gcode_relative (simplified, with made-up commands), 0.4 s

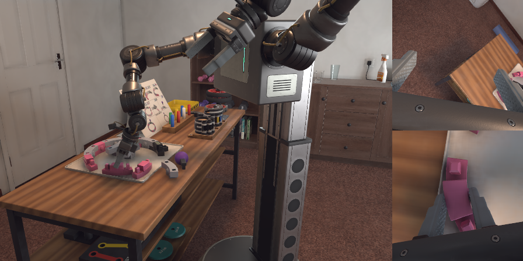R 551 -198 54, 42 -16 -89, -35 -94 0, 33. L 419 376 522, 73 -16 -66, -3 -98 21, 110. Base. Camera 698 1063 597, -35 -88 -31, -93 37 0

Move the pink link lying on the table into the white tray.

T1 G91 G1 X0.1 Y0.3 Z-0.4 A0.0 B0.0 C0.5 S45.8
